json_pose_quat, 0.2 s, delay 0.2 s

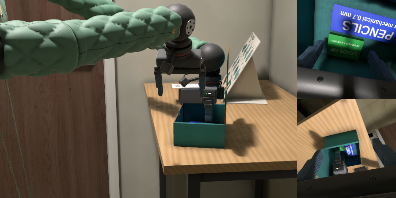R 749 -99 210, 2 43 -90, -100 4 0, 100. L 825 124 60, 0 0 -100, 5 100 0, 90. Base. Camera 829 -1205 471, -15 96 -25, 99 15 -2
{"right": {"position": [0.749, -0.099, 0.210], "rotation": [0.157, -0.675, 0.705, 0.151], "gripper": 0.100}, "left": {"position": [0.825, 0.124, 0.060], "rotation": [0.000, -0.023, -1.000, 0.000], "gripper": 0.090}, "base": [0.000, 0.000, 0.000]}

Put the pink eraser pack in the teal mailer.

{"right": {"position": [0.749, -0.099, 0.211]}, "left": {"position": [0.809, 0.199, 0.129], "rotation": [-0.001, 0.035, -0.999, -0.001]}, "base": [0.000, 0.000, 0.001]}
